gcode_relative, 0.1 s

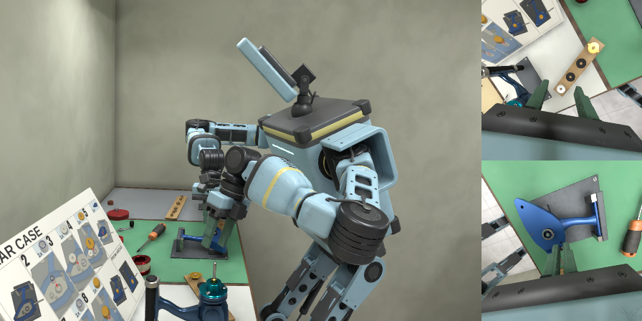R 383 -58 93, 0 0 -100, 95 -30 0, 7. L 444 280 166, 29 2 -96, -81 -53 -25, 50. Base. Camera 660 1098 540, -30 -93 -19, -95 30 7

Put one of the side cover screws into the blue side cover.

T1 G91 G1 X0.5 Y0.6 Z-1.7 A0.0 B0.0 C0.0 S0.2
